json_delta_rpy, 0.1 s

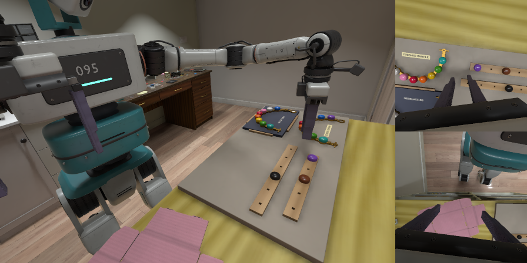R 305 -139 1053, 0 0 -100, 0 100 0, 128. L 507 471 905, 0 0 -100, 40 -92 0, 38. Base. Camera 666 -126 1221, -67 58 -47, 69 71 -10

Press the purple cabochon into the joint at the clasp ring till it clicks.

{"left": {"position": {"x": 11.6, "y": -13.8, "z": -3.6}, "rotation": {"roll": -0.2, "pitch": -0.1, "yaw": -0.9}}}
